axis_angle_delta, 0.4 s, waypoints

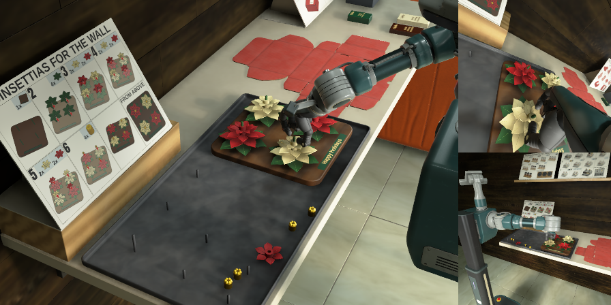R 475 -358 74, 0 0 -100, 87 -49 0, 15, tips 17 26 106, 17 68 108, 7 44 69, -10 41 61, -22 41 54. Base. Camera 32 806 955, 38 -71 -60, -88 -47 -1

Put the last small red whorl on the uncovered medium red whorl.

position: -0.6 2.6 2.6; rotation: 0.03 0.01 -1.00 5.1; gripper: 1.4; thumb: 0.0 0.0 0.0; index: 0.0 -0.1 0.0; middle: 0.0 0.0 0.5; ring: 0.0 0.0 0.4; little: 0.0 -0.1 0.3
base: 0.0 0.0 0.0
